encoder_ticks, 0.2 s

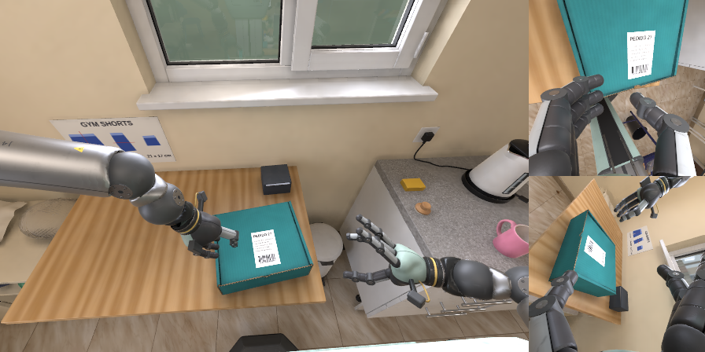R joints -39 38 32 122 -69 32 40, 321 -230 244, 34 92 -21, 38 8 92, 109, tips 0 -64 145, 23 102 130, 0 63 147, -23 102 129. L joints 109 42 -124 135 -45 -7 -97, 383 87 222, 6 -34 -94, -6 -94 34, 36, tips 0 27 145, 23 -26 147, 0 -26 147, -23 -26 147. Torso joints 886. Base. Camera 132 -6 770, 66 -4 -75, -6 -100 0
1607,2485,2409,3441,1261,2409,2503,109,0,-64,145,23,102,130,0,63,147,-23,102,129,3289,2524,634,3579,1541,1972,943,36,0,27,145,23,-26,147,0,-26,147,-23,-26,147,886,0,0,2048

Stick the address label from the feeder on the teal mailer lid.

1605,2487,2413,3442,1260,2412,2505,115,0,-66,145,23,102,129,0,64,147,-23,102,129,3296,2613,628,3584,1531,2011,861,40,0,29,145,23,-28,147,0,-28,146,-23,-28,147,885,0,0,2048
